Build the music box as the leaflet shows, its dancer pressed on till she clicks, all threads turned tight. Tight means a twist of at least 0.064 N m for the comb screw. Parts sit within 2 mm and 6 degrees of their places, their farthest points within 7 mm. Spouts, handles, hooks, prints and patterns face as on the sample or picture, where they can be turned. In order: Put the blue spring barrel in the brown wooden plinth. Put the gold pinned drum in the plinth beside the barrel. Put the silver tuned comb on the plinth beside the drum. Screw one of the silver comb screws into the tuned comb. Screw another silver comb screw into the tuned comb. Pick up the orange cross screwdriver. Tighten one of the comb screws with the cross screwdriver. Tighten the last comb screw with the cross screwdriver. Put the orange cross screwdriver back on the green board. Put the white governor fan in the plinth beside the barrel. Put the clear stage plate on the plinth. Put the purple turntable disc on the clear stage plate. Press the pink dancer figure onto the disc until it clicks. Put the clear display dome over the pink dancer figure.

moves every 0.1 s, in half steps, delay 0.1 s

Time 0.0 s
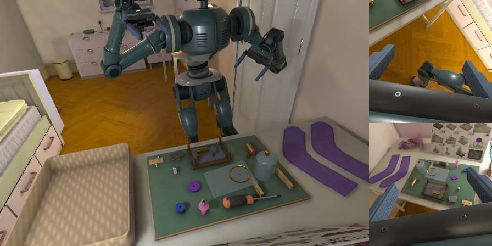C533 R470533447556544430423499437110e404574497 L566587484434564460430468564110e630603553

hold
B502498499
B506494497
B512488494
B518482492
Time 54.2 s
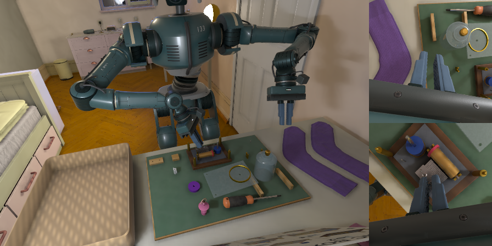C533 R507633411542590487471500404007e410570410 L580602397496586450400499507012e626550485

R500510500
R500510500
R500508500
R500506500
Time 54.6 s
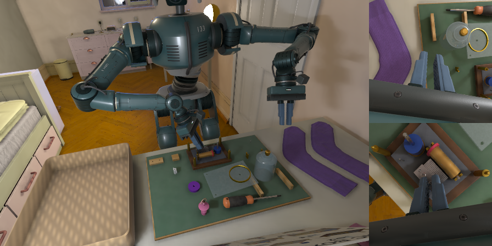C533 R507635411542590487471500404007e410571410 L580602397496586450400499507012e626550485

hold
hold
R500502500
R500500500500500500506
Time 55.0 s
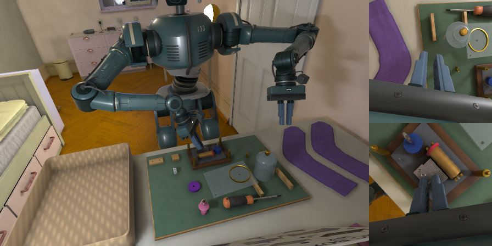C533 R507635411542590487471500404007e410572410 L580602397496586450400499507012e626550485

hold
hold
hold
R500498500
R500488500
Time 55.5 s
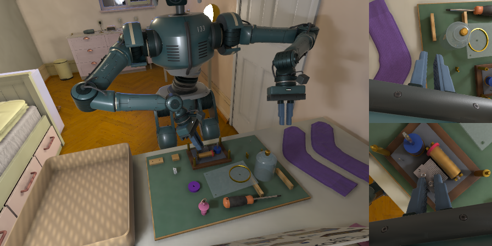C533 R507635411542590487471500404013e410572410 L580602397496586450400499507012e626550485

R502476497500498500500
R512466481496492500500
R523460463493488500526e518468483
R538466439491484499500e530466478
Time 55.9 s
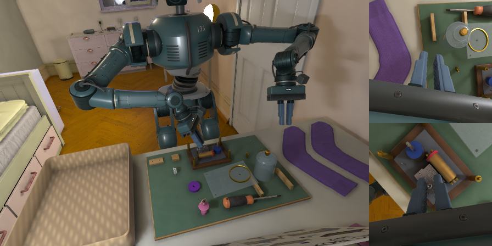C533 R509630409543589487475498403013e410569409 L580602397496586450400499507012e626550485

R547478421491482499500e539474479
R551488414491482499500e547484482
R552492412491484499500e550488484
R552494412489484498500
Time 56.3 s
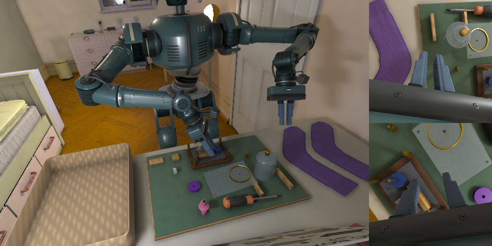C533 R519626392544589487487492401039e419563405 L580602397496586450400499507012e626550485

R553494410490484496500
R552496412490484496500
R552498412489484498500
R552504412489482498500
